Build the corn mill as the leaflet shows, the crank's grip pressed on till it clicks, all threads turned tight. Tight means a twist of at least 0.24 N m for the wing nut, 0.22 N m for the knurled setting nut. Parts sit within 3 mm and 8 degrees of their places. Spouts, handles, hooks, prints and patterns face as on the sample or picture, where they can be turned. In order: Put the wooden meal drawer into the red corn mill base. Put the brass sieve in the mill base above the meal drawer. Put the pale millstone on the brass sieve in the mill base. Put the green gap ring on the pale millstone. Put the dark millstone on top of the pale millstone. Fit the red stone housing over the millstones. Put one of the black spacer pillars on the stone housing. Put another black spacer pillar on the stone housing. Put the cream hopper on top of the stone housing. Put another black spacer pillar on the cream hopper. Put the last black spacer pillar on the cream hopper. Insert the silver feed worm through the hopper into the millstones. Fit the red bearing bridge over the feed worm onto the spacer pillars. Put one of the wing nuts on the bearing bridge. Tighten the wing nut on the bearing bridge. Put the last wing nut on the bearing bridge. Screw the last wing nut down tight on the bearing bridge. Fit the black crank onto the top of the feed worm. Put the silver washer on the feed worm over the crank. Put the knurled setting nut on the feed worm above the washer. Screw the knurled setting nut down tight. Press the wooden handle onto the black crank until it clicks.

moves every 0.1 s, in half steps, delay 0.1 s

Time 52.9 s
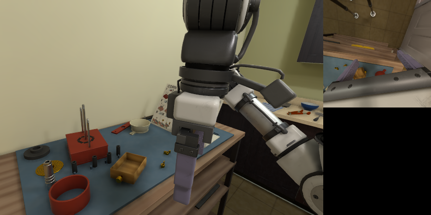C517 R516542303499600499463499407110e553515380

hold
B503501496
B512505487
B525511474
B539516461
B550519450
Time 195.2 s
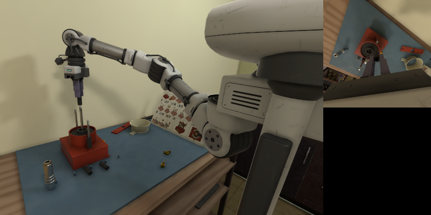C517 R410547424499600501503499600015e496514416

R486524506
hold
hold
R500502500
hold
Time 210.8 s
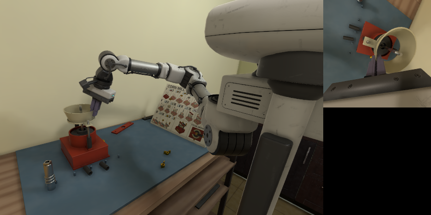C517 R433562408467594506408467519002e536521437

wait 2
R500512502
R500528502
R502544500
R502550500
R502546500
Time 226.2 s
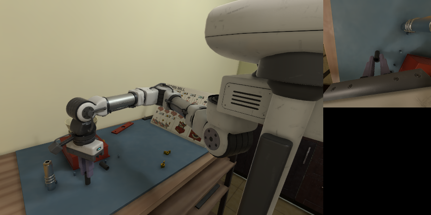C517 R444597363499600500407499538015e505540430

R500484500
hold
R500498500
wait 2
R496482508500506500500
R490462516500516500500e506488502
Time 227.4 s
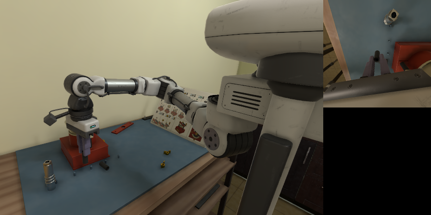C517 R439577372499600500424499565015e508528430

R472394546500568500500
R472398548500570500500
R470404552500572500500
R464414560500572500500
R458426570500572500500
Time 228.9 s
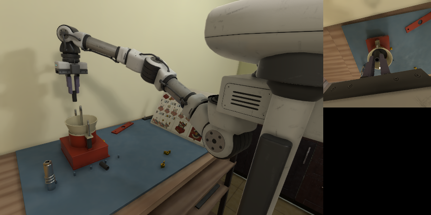C517 R407546424498600500572502569015e495514414

R498528500
R500514500
hold
hold
hold
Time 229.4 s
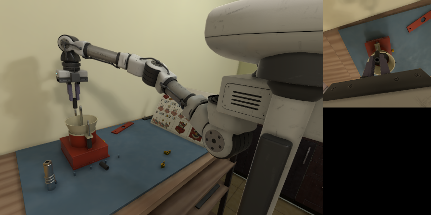C517 R407551425498600500573502568015e495516416

R500502500
R498504500
R500508500
R500510500
R500512500
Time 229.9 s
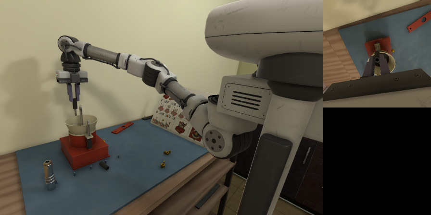C517 R407553425498600500573501568015e496516416

R500512500
R500514500
R500514500
R500512500
R500512500
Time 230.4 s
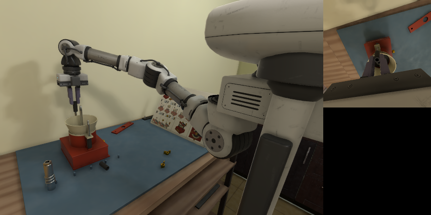C517 R407556425498600500573502568015e496518417

R500512500
R500512500
R500508500
hold
R500502500
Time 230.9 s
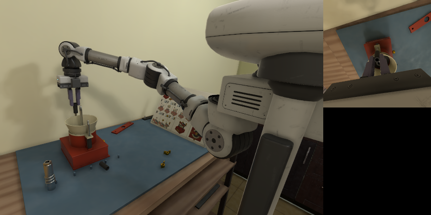C517 R407557425497600500573502568015e497518418

hold
hold
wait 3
R498502500
R496502500498502500500
R494502500
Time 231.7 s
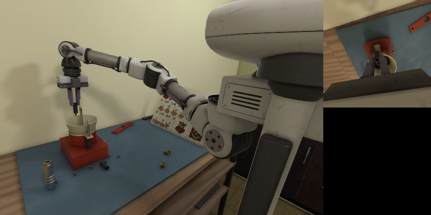C517 R407557425498600500573502568015e496518418

R494502500
hold
R496502500
R498502500
R500504500
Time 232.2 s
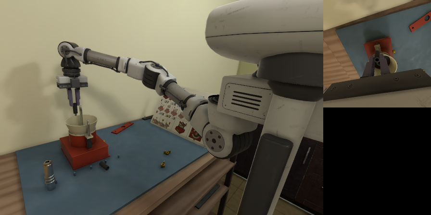C517 R407558425498600500574502567015e495519417

R502504500
R502504500
hold
hold
hold
R500512500
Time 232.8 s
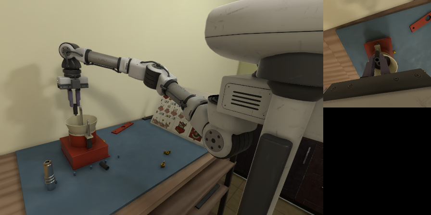C517 R407558425497600500574502567015e496519418

R500526500
R500540502
R500546502
R500542500
R500534500
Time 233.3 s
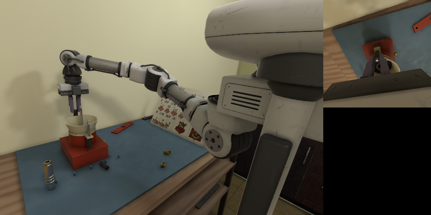C517 R407567425498600499574502567015e497523421

R500520500502498500500
R500510500
R500502500
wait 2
R500500500500500500516
hold
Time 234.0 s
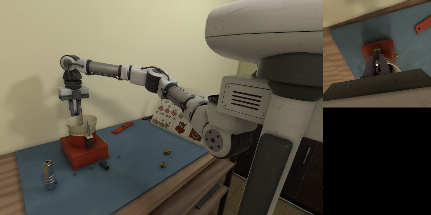C517 R407570425497600500573502568015e498524421

hold
hold
hold
hold
R500490500
R502470498
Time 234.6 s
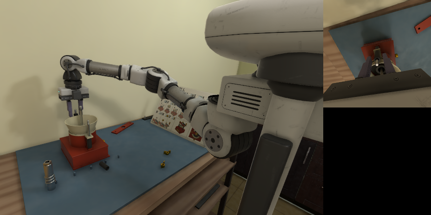C517 R407570425498600500573502568031e498523421

R510448492498494498500
R520432482498480498500
R534424472496462496500
R546422462494444492500
R552426458494432490500
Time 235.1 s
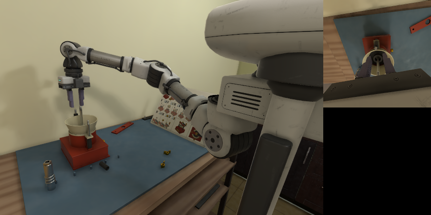C517 R413553420501600498555501583031e501516420

R554434454496426488500
R556442454496424488500
R558450456498424486500
R558460458500424486500
R558472456500424486500
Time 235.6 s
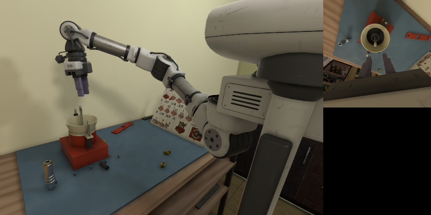C517 R428539408512599501493500600031e505509420

R556494458502422488500e524488508
R550522462504422488500e524498514
R542546470506422488500e520510518
R534558476506424488500
R528564482508424490500
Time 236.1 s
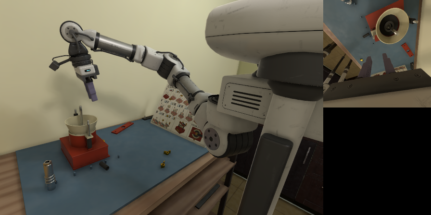C517 R440546400517597517431499573031e511510424

R524566484508422492500
R520568484510422494500
R518570484512422496500
R518572484512424496500
R518572484512424498500
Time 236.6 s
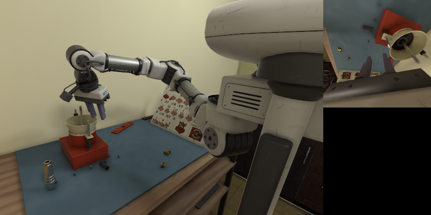C517 R445563396504594535401499513031e515517429

R516574482512424500500
R516576482512424502500
R518580478510424504500
R518584476510424504500
R518582476508432506500
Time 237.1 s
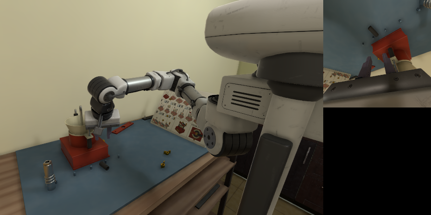C517 R450583391476589538414499449031e523526436

R518574476506444506500e538546522
R516560480504458504500e530538516
R512544486504470502500e520528510
R506528492502482502500e514516506
R504514496500492502500
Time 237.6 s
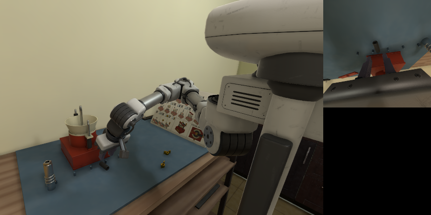C517 R453597386461587531437500422031e530534439

hold
R500500500
hold
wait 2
R496516502
R492534506500502500500
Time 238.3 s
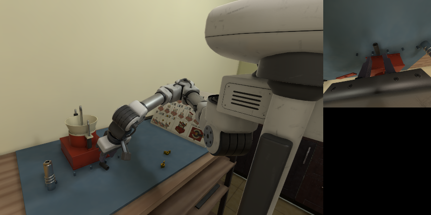C517 R453598386460587531438499422031e530535440

R492550506500504500500
R494552504
R498542502
R498526500
R500512500
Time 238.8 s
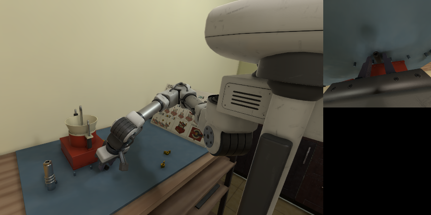C517 R452609387461586531436499423031e528540440

hold
hold
hold
R500500500500500500469
hold
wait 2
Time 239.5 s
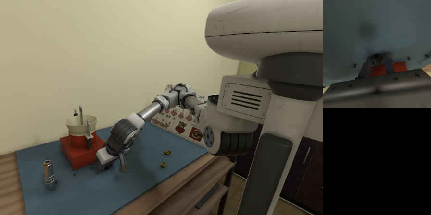C517 R452609387461587531437499423021e527541440

hold
hold
R500494500
R500486500
R500474500
